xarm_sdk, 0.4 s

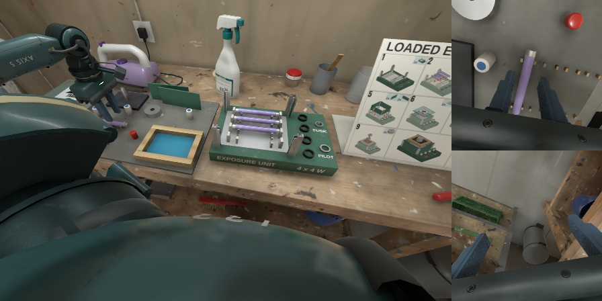R 290 -367 162, 1 -1 -100, 49 87 0, 110. L 250 605 61, 0 0 -100, -91 -40 0, 32. Base. Head 36 50. Camera 92 45 424, 52 38 -77, 59 -81 0
right.set_servo_cartesian([289.5, -366.5, 162.3, -179.8, 0.8, 150.9])
right.set_gripper_position(850)
left.set_servo_cartesian([250.4, 605.0, 61.0, 179.9, 0.1, -66.1])
left.set_gripper_position(251)
base.move(0.0, 0.0, 0.0)
head.move(36.0, 50.1)

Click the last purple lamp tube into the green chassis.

right.set_servo_cartesian([289.4, -366.8, 162.0, -179.8, 0.8, 150.9])
left.set_servo_cartesian([247.0, 613.5, 42.3, 179.9, 0.2, -66.1])
left.set_gripper_position(202)
base.move(-0.1, 0.1, 0.0)
head.move(35.8, 50.1)
